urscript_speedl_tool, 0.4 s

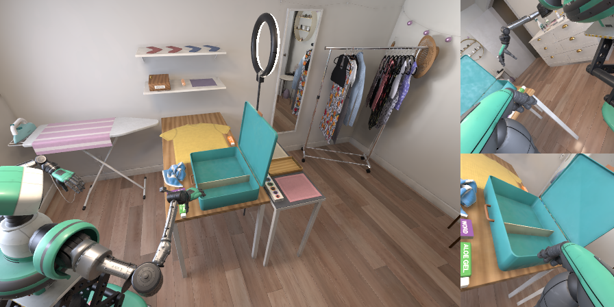R -184 895 802, 6 99 15, 45 -16 88, 96, tips 15 -12 123, 21 106 124, 4 106 125, -13 107 122, -28 104 102. L -888 902 883, 25 97 -8, -91 26 32, 96, tips 15 12 123, 21 -106 124, 4 -106 125, -13 -107 122, -28 -104 102. Base. Camera 1895, 1 58 82, 100 -2 0

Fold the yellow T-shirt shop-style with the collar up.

speedl(in_tool([0.116, 0.035, 0.032, 0.03, 0.14, -0.13]), a=5) # right
rq_move(0) # right
set_thumb([0.000, 0.000, 0.000]) # right
set_index([0.000, 0.000, 0.000]) # right
set_middle([0.000, 0.000, 0.000]) # right
set_ring([0.000, 0.000, 0.000]) # right
set_little([0.000, 0.000, 0.000]) # right
speedl(in_tool([0.000, 0.000, 0.000, 0.00, 0.00, 0.00]), a=5) # left
rq_move(0) # left
set_thumb([0.000, 0.000, 0.000]) # left
set_index([0.000, 0.000, 0.000]) # left
set_middle([0.000, 0.000, 0.000]) # left
set_ring([0.000, 0.000, 0.000]) # left
set_little([0.000, 0.000, 0.000]) # left
set_base([0.000, 0.000, 0.000])
